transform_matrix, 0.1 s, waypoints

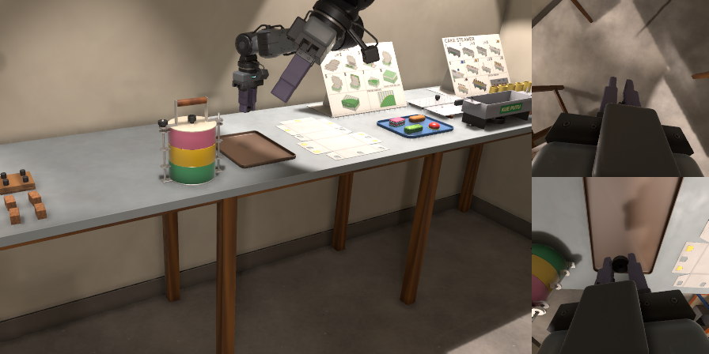R 158 -564 957, 0 -1 -100, -92 -39 0, 26. L 411 246 1239, 56 0 -83, -47 -83 -32, 14. Base. Camera 777 1030 1469, -37 -84 -41, -92 38 4
right matrix: 0.386 -0.922 -0.001 0.158 -0.922 -0.386 -0.009 -0.564 0.008 0.004 -1.000 0.957; gripper: 0.026
left matrix: 0.681 -0.468 0.563 0.411 -0.564 -0.826 -0.003 0.246 0.466 -0.316 -0.827 1.239; gripper: 0.014
base: 0.000 0.000 0.000

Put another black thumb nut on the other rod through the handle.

right matrix: 0.387 -0.922 0.000 0.222 -0.922 -0.387 -0.008 -0.528 0.007 0.003 -1.000 1.008; gripper: 0.000
left matrix: 0.682 -0.468 0.563 0.411 -0.564 -0.826 -0.003 0.246 0.466 -0.315 -0.827 1.239
